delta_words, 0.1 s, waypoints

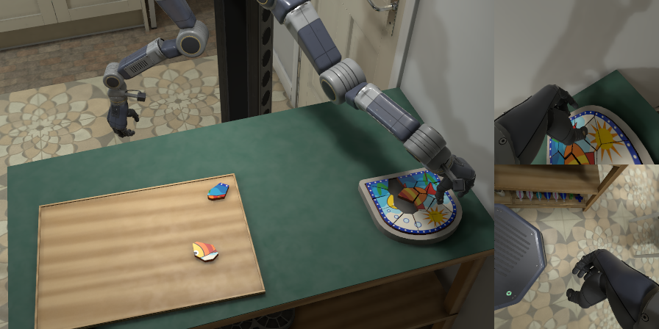R -424 1439 1517, 27 83 49, -40 56 -72, 32, tips 15 23 124, 21 70 125, 4 70 125, -12 70 122, -28 73 109. L 476 1111 910, 0 100 -1, -93 -1 -36, 26, tips 15 -19 124, 15 -76 126, 6 -44 74, -10 -41 65, -21 -39 60. Base. Camera 1984, -1 74 68, 100 2 0

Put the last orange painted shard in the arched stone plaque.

R right 1 up 1 tipaway 0 close 1t500500500i500500500m500500500r500500500l500500500 L left 10 up 6 near 2 tipaway 0 open 9t500506500i500494500m500500500l500500500 B501499500
